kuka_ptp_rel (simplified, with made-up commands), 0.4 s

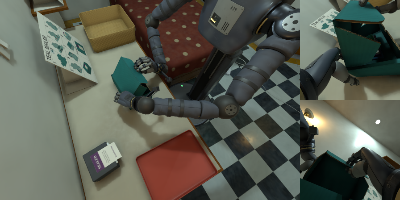R joints 36 31 -95 92 -95 -96 119, 504 -94 957, 100 3 6, -6 0 100, 10, tips 15 35 124, 22 60 126, 4 61 127, -12 58 121, -28 57 109. L joints 52 17 -58 63 83 -50 -46, 622 -8 853, 7 -20 -98, -34 92 -21, 90, tips 14 6 124, 21 -99 126, 4 -99 125, -12 -100 122, -28 -99 105. Torso joints 731. Camera 714 338 1513, -27 -39 -88, -85 52 3

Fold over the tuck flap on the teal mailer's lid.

R: PTP_REL {A1 -0.48, A2 1.06, A3 0.46, A4 2.56, A5 3.59, A6 2.63, A7 -1.15}
R: GRIP(30.7)
R: SET_thumb({thumb_x 0.3, thumb_y -8.0, thumb_z 0.2})
R: SET_index({index_x -1.0, index_y 12.2, index_z -1.4})
R: SET_middle({middle_x -0.5, middle_y 10.5, middle_z -1.2})
R: SET_ring({ring_x 0.0, ring_y 6.6, ring_z 1.1})
R: SET_little({little_x -0.2, little_y 10.3, little_z 0.2})
L: GRIP(89.1)
